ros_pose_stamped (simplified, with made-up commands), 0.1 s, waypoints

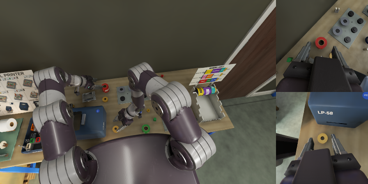R 305 75 64, -17 64 -75, 97 25 0, 59. L 614 182 119, 33 -57 -75, -87 -50 0, 71. Base. Camera 12 -10 902, 52 -9 -85, -16 -99 0
right_pose: {position: {x: 0.3054, y: 0.0753, z: 0.0639}, orientation: {x: -0.572, y: -0.740, z: -0.215, w: 0.283}}
right_gripper: {position: 0.0593}
left_pose: {position: {x: 0.6142, y: 0.1819, z: 0.1188}, orientation: {x: 0.809, y: -0.470, z: 0.307, w: 0.177}}
left_gripper: {position: 0.0710}
base: {forward: 0.0000, left: 0.0000, turn_left: 0.000}

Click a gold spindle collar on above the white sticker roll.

right_pose: {position: {x: 0.3018, y: 0.0893, z: 0.0311}, orientation: {x: -0.573, y: -0.740, z: -0.215, w: 0.279}}
left_pose: {position: {x: 0.6141, y: 0.1822, z: 0.1187}, orientation: {x: 0.808, y: -0.470, z: 0.307, w: 0.177}}
base: {forward: 0.0001, left: 0.0000, turn_left: 0.001}
